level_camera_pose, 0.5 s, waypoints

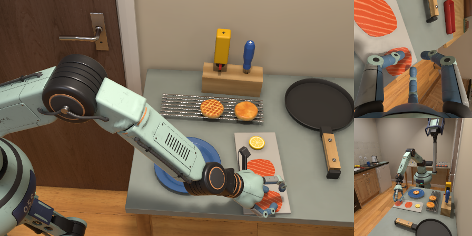R 250 987 577, 74 64 22, 55 -39 -74, 40, tips 0 -29 146, 24 14 146, -24 14 146. Base. Camera 1039, 0 76 65, 100 0 0
R562747394574564522555461426040t500500500i500500500m500500500 B500500500

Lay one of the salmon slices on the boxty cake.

R562748394574563522555461426042t500500501i502501501m499501501
